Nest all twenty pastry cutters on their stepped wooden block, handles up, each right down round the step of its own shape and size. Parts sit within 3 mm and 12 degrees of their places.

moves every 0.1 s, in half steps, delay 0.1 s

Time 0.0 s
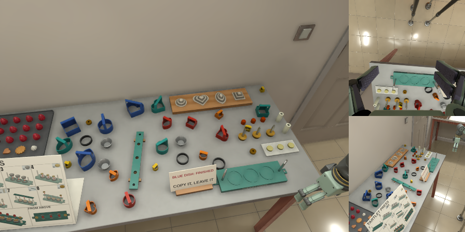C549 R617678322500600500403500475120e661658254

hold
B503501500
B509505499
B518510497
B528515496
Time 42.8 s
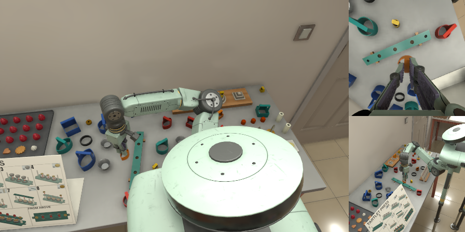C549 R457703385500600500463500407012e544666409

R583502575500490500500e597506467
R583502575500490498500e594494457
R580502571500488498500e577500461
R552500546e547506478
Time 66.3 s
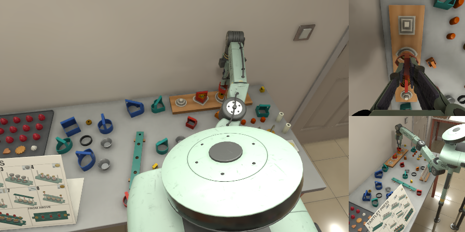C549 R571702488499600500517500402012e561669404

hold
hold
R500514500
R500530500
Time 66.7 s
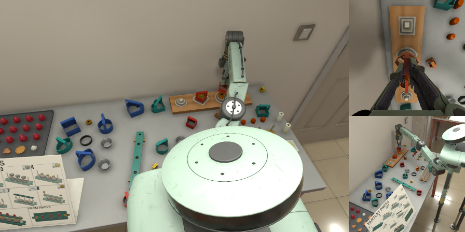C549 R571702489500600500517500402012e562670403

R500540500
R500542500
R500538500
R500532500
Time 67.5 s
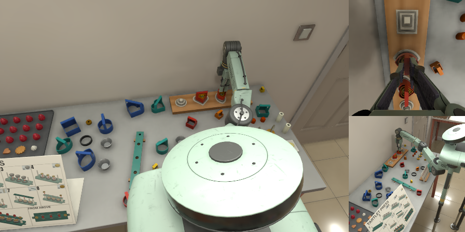C549 R571715489500600500517500402012e569677401

hold
hold
hold
R500500500500500500510
hold
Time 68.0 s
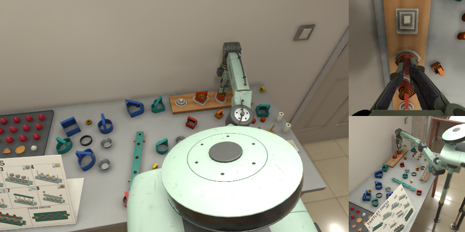C549 R571716489500600500517500402012e570677401

hold
hold
hold
hold
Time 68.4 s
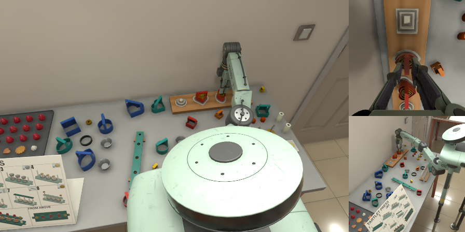C549 R571716489500600500517500402022e570677401

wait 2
R500484500500500500508
R494468500500498500500
R468456495500490500500e490472498
R440456490500480500500e496472494
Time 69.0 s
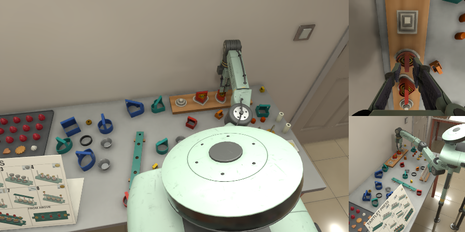C549 R569711488500600500520500402030e568674401

R414470485500470500500e502484492
R397488482500466500500e504498496
R387500480500464500500e502504500
R385504480500464502500e494504506
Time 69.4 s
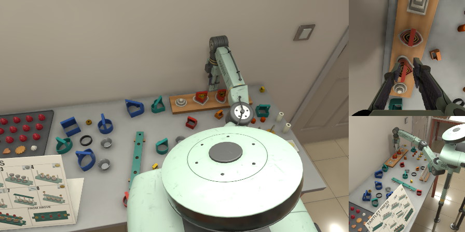C549 R549707485501600501542500409030e568672400

R387506480498462502500e484506511
R385508480498462502500e477506515
R385506480500464502500e473504517
R385506480500464500500e465504519
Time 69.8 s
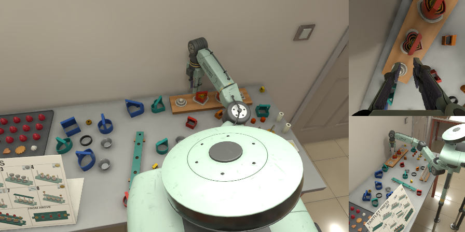C549 R525708480500600500565500424030e564673403

R385506480500462500500e457506525
R387506480500464500500e453504524
R387508480500464502500e451502522
R393508480500466502500e447500522
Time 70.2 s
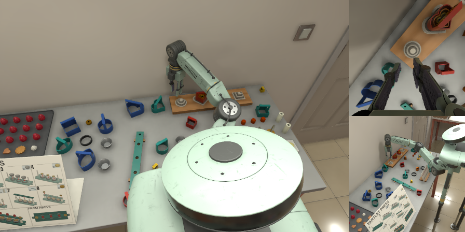C549 R501709476500600500582500443030e555674408

R408512485500470500500
R428514488500476500500
R454516492500482502500
R474516495500488502500
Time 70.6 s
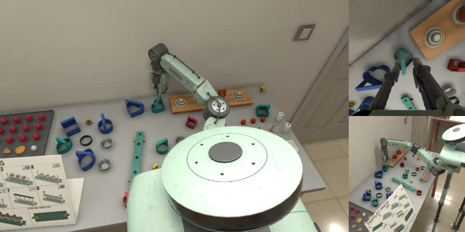C549 R485712473500600500592500460030e546676411

R490512498
hold
hold
hold
R500512500500500500492
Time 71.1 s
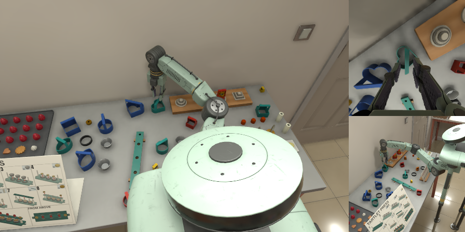C549 R484714472500600500592500462030e546677411

R500526500500502500500
R500534500
R500530500e508512500
R500520500e504504500
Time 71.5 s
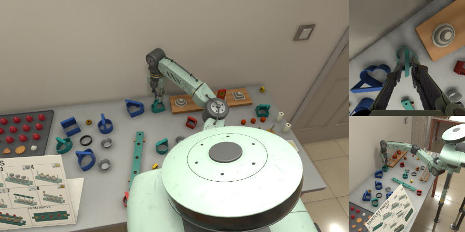C549 R484719472500600500592500461022e547680412

R500512500500500500488
R500506500500498500500
R500502500500496500500
hold
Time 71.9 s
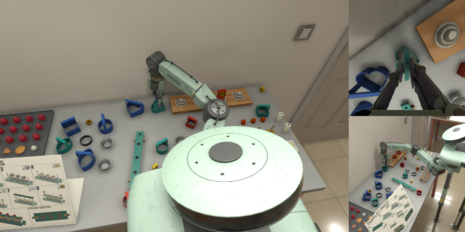C549 R484721472500600500592500462012e548680412

hold
R500484500
R502464500
R504438500
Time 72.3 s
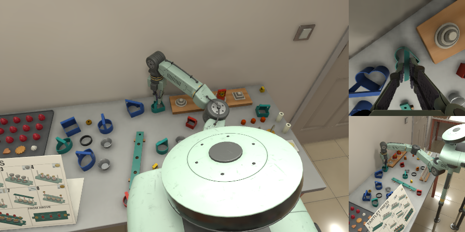C549 R484719472500600500593500463012e547679411

R510424502500506500500e488460494
R524418505500520500500e492452490
R542424507500532500500e500456488
R562438512500540500500e515466484
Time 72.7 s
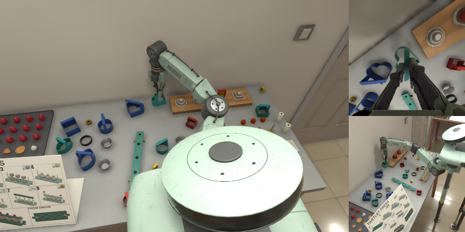C549 R487703473500600500589500454012e546670410

R578456515500542500500e527476485
R588476515500540500500e537486483
R590490515500538500500e539494485
R591496517500540500500e537498485
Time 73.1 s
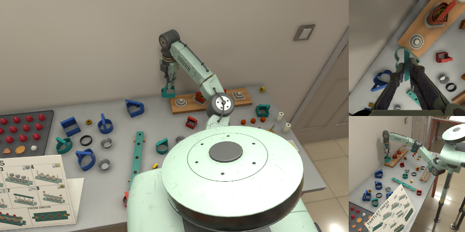C549 R503695476500600500572501431012e553666406

R591496517500542500500e535498485
R592496515500540498500e528494487
R590496515500538498500
R587496517500538500500
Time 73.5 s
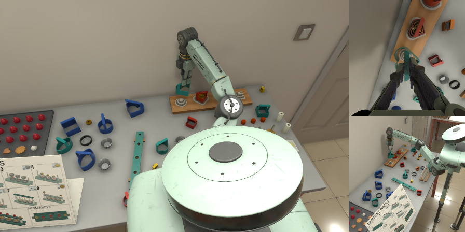C549 R523694480500600500549500413012e559666403

R585500517500538500500
R576504513500534500500
R562508510500528500500
R538512507500518500500e510500494
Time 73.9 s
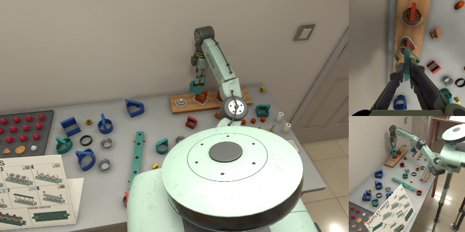C549 R540695483499600500525500403012e563667402

R522514505500512498500
hold
hold
hold
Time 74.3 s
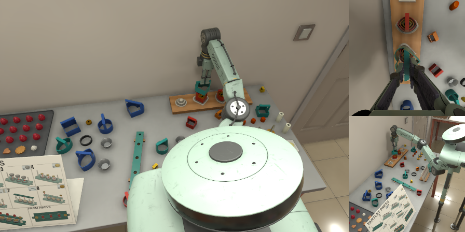C549 R544697484500600500517500401012e564667401

R500520500
R500538500
R500550500
R498548500
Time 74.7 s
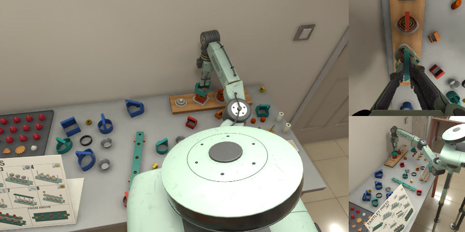C549 R544702484500600500517500402012e566670401

R500546500
R500538500
R500532500e510510496
R500524500
